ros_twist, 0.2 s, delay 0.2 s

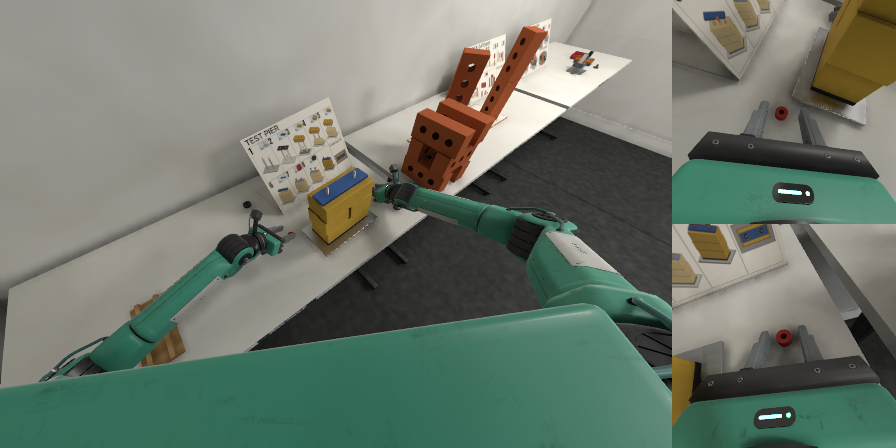R 792 -255 15, 77 34 -54, 41 -91 1, 42. L 589 105 47, 61 -54 -57, -67 -75 0, 46. Base. Camera 128 -10 692, 59 -8 -80, -13 -99 0

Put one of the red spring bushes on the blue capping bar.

right_twist: {linear: {x: 0.000, y: 0.000, z: 0.022}, angular: {x: 0.00, y: 0.00, z: 0.00}}
right_gripper: {position: 0.017}
left_twist: {linear: {x: 0.000, y: 0.000, z: 0.000}, angular: {x: 0.00, y: 0.00, z: 0.00}}
left_gripper: {position: 0.046}
cmd_vel: {linear: {x: 0.000, y: 0.000}, angular: {z: 0.00}}
